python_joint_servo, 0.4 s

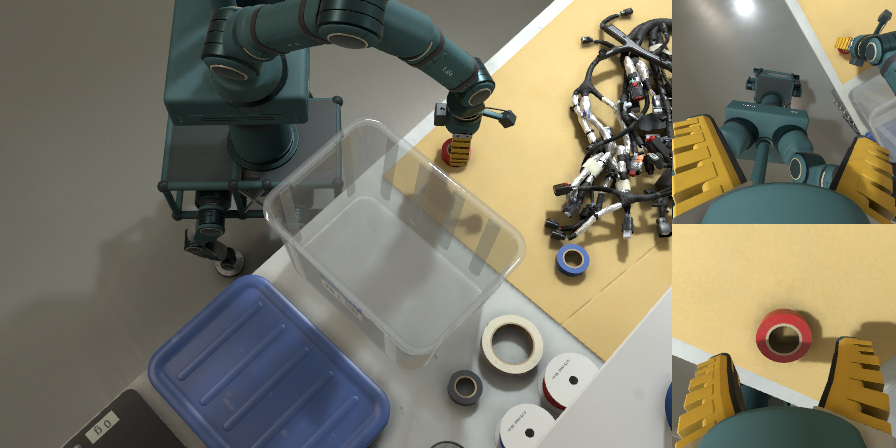R joints 15 32 4 115 -40 35 26, 492 -273 63, 0 0 -100, -8 -100 0, 74. L joints -49 19 -3 73 -13 103 45, 392 -36 530, 0 0 -100, 0 -100 0, 87. Torso joints 128. Camera 275 -1086 1364, -2 43 -90, 100 0 -3
right.servo_j([0.254, 0.563, 0.062, 2.003, -0.693, 0.616, 0.457])
right.gripper.move(0.074)
left.servo_j([-0.862, 0.330, -0.048, 1.268, -0.228, 1.796, 0.792])
left.gripper.move(0.087)
torso.move(0.128)

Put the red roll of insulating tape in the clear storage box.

right.servo_j([0.248, 0.617, 0.033, 1.996, -0.722, 0.567, 0.481])
right.gripper.move(0.073)
left.servo_j([-0.861, 0.332, -0.049, 1.267, -0.228, 1.797, 0.791])
